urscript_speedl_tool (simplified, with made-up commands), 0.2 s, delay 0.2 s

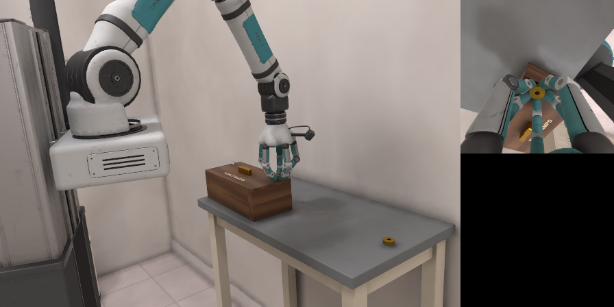R 112 346 1127, 0 100 0, -100 0 -9, 22, tips 0 -19 146, 19 -6 146, 11 15 146, -11 15 145, -18 -5 146. Base. Camera 463, -2 24 97, 100 8 0

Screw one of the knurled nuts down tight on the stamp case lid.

speedl(in_tool([0.003, 0.003, 0.000, 0.00, 0.00, 1.95]), a=5)
rq_move(244)
set_thumb([0.000, 0.010, -0.005])
set_index([-0.011, 0.005, -0.010])
set_middle([-0.006, -0.009, -0.010])
set_ring([0.009, -0.009, -0.009])
set_little([0.009, 0.005, -0.010])
set_base([0.000, 0.000, 0.00])
